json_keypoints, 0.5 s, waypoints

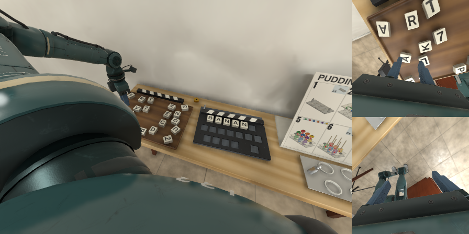R 307 -300 246, 0 1 -100, 0 -100 -1, 110. L 275 599 65, -2 0 -100, -15 -99 0, 42. Base. Head 45 47. Camera 85 56 507, 48 48 -73, 70 -71 0
{"right": {"points": [306.4, -301.1, 366.1, 306.6, -235.2, 246.5, 306.6, -365.2, 245.7]}, "left": {"points": [277.4, 598.5, 184.9, 270.4, 568.0, 64.9, 279.7, 629.5, 64.9]}, "base": [0.0, 0.0, 0.000], "head": [0.782, 0.826]}

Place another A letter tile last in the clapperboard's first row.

{"right": {"points": [306.7, -301.1, 366.0, 306.8, -235.3, 246.5, 306.8, -365.3, 245.6]}, "left": {"points": [270.7, 609.9, 170.5, 264.5, 579.2, 50.6, 272.3, 640.8, 50.5]}, "base": [-0.1, 0.0, 0.000]}
